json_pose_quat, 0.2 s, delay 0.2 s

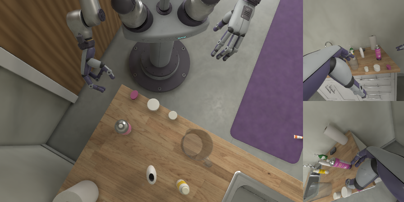R 431 -308 168, 67 68 -30, 52 -71 -48, 53, tips 17 18 137, 26 87 138, 5 87 138, -11 31 88. L 361 116 291, 21 -43 -88, -91 23 -33, 106, tips 17 12 136, 28 -115 137, 6 -116 138, -18 -116 134. Camera 688 -160 1054, -18 2 -98, 12 99 0
{"right": {"position": [0.431, -0.308, 0.168], "rotation": [0.364, -0.798, -0.110, -0.467], "gripper": 0.053, "thumb": [0.017, 0.018, 0.137], "index": [0.026, 0.087, 0.138], "middle": [0.005, 0.087, 0.138], "ring": [-0.011, 0.031, 0.088]}, "left": {"position": [0.361, 0.116, 0.291], "rotation": [0.041, 0.570, -0.784, 0.242], "gripper": 0.106, "thumb": [0.017, 0.012, 0.136], "index": [0.028, -0.115, 0.137], "middle": [0.006, -0.116, 0.138], "ring": [-0.018, -0.116, 0.134]}}

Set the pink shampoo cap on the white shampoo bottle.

{"right": {"position": [0.442, -0.294, 0.149], "rotation": [0.317, -0.792, -0.118, -0.509], "gripper": 0.056, "thumb": [0.017, 0.015, 0.137], "index": [0.026, 0.088, 0.138], "middle": [0.005, 0.088, 0.138]}}
